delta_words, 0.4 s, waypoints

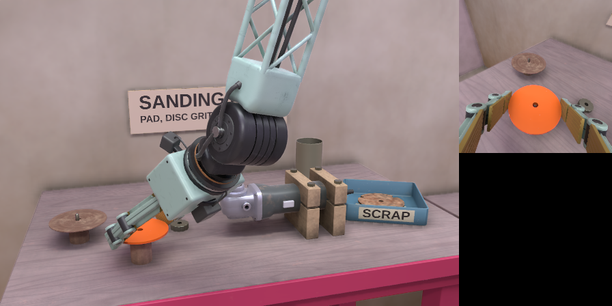R -169 368 802, -56 64 52, 68 0 74, 103. Camera 437, 0 27 96, 100 1 0

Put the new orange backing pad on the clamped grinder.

R right 5 up 33 away 3 tipaway 0 close 4
